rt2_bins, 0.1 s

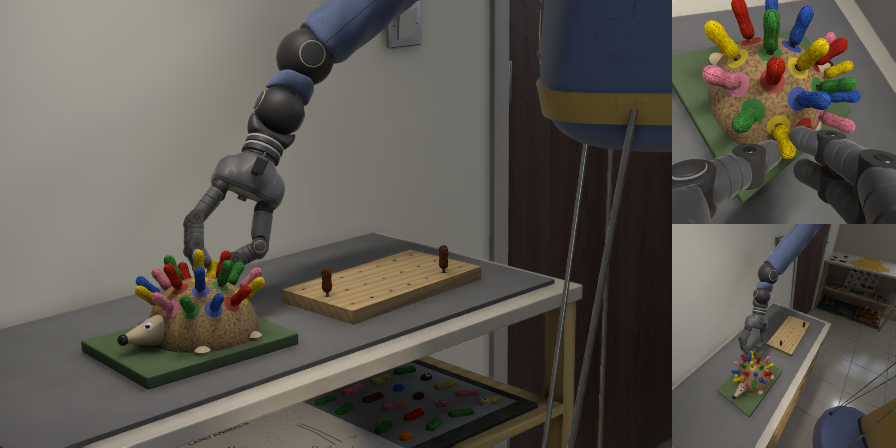R 687 -309 902, 20 63 -75, 87 25 43, 7, tips 0 -13 176, 15 14 177, -15 20 178. Base. Camera 54 1146 1357, 28 -93 -25, -96 -28 -3

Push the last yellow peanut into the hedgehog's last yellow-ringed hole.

0 128 128 128 128 128 128 255 128 128 128 128 128 128 128 128 128 128 128 128
